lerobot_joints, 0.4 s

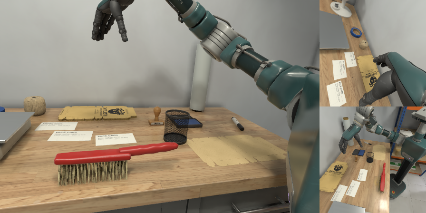R joints 114 32 -72 76 -104 98 -138, 615 -119 322, 0 0 -100, 100 0 0, 96, tips 15 -12 123, 21 106 124, 4 106 125, -13 107 122, -28 104 102. Torso joints 617. Camera 166 353 296, 46 -84 -28, -87 -50 8
{"j1.pos": 114.1, "j2.pos": 31.6, "j3.pos": -71.7, "j4.pos": 75.9, "j5.pos": -103.7, "j6.pos": 98.1, "j7.pos": -138.5, "grip.pos": 100, "thumb_x.pos": 14.9, "thumb_y.pos": -12.0, "thumb_z.pos": 123.1, "index_x.pos": 21.1, "index_y.pos": 105.6, "index_z.pos": 124.3, "middle_x.pos": 3.9, "middle_y.pos": 106.3, "middle_z.pos": 125.3, "ring_x.pos": -12.6, "ring_y.pos": 106.7, "ring_z.pos": 121.6, "little_x.pos": -28.2, "little_y.pos": 104.3, "little_z.pos": 102.2, "t1.pos": 616.9}

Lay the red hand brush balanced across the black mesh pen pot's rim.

{"j1.pos": 114.0, "j2.pos": 31.2, "j3.pos": -72.3, "j4.pos": 80.3, "j5.pos": -104.3, "j6.pos": 100.2, "j7.pos": -131.0, "grip.pos": 88, "thumb_x.pos": 14.9, "thumb_y.pos": -1.0, "thumb_z.pos": 124.1, "index_x.pos": 21.1, "index_y.pos": 94.6, "index_z.pos": 125.2, "middle_x.pos": 3.9, "middle_y.pos": 94.3, "middle_z.pos": 125.3, "ring_x.pos": -12.6, "ring_y.pos": 94.7, "ring_z.pos": 121.6, "little_x.pos": -28.2, "little_y.pos": 95.3, "little_z.pos": 106.2, "t1.pos": 616.9}
